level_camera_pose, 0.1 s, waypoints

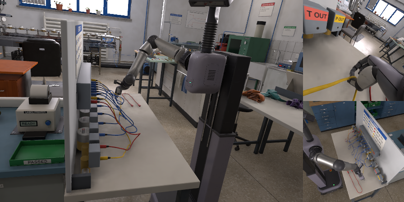R -207 485 1422, -32 94 -11, -33 -1 94, 0, tips 14 35 91, 16 42 92, 5 38 53, -8 36 47. Base. Camera 1352, 3 32 95, 99 -10 0
R448621606468594489467499594000t500500500i500500500m500500500r500500500 B500500500

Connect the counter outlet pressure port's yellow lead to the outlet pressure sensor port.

R448621608468594489467499594001t504520485i505481484r500499502
